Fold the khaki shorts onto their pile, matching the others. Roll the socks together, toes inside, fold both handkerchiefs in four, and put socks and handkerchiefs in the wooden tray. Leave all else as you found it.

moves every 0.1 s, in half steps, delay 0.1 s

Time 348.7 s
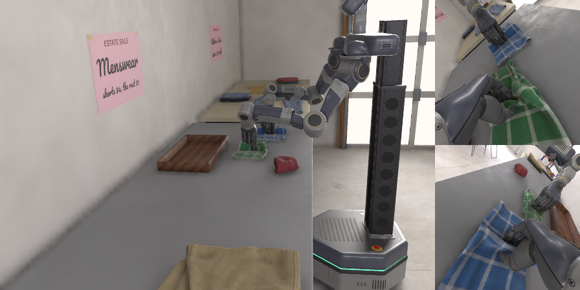C517 R567645770499600498482498402018t515533623i521565624m504567625r487563622l472565609e638609826 L534645703500600502481502402016t515465623i521436625m504434625r487438622l472436609e595605647

Rt501506499i500496499m500499500 L503502502t500504501i501500500m500502500r500499500l500499500
R501504498t501509498i500495499m500498500 L503504502
R501504496t501508497m500497499 L502504504t500501500m500499500r500504500l500504500
R501504496t500505499i500497500r500499500l500499500 Lt500495499i500502499m499500500r500505500l500505500
L503504502t501490498i499505499m500501500
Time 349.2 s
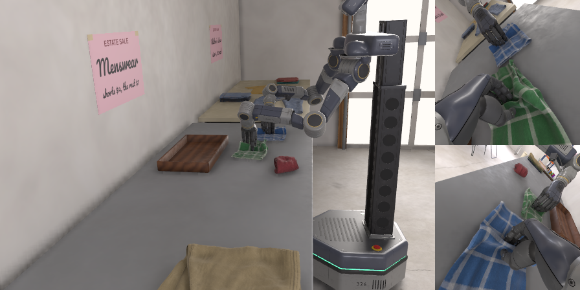C517 R567645769499600498482498402008t516540621i521560624m504565624r487562622l473564609e638609826 L535644704500600502481502402019t515470624i522437625m504435625r487436622l472434609e595605647

R501502498t500502500i500499500m500499500r500499500l500499500 Lt501488497i499506499m500503499
R501502496t500502500i500498500r500498500l500498500 L502502504
Rm500498501 L502502504t500494498i500504499m500502499r500502500l501502500
Rt500503499r500498500l500498500 L503500502m500502500
R501502496t500504499i500498500m500498500r500498500l500498500 L503500502
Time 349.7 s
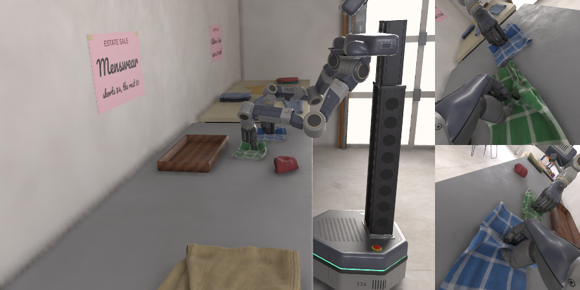C517 R567645769499600498482498402004t516541622i521558624m504562624r487560622l473562609e637609825 L535645704500600502481502402004t516459621i521443624m504438624r487441622l472439609e595605648

L502500504l500501500e497496498
R501502496t500504499 L502500504m500501500r500501500e497496498
Rt500505498i500498499m500499500r500499500l500499500 Lt500497499l500501500e498498499
R501502496 L502500504i500502499
R501502496
